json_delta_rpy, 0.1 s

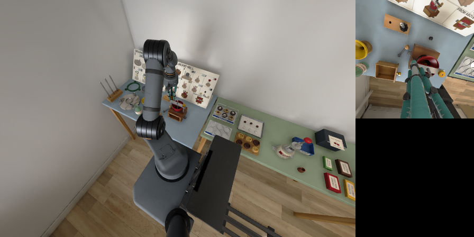R 327 -445 183, 0 0 -100, -49 -87 0, 23. Camera -26 106 847, 27 -49 -83, -88 -48 0

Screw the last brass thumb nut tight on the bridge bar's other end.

{"arm": {"position": {"x": -0.3, "y": 0.5, "z": -0.6}, "grip": 0.11}}
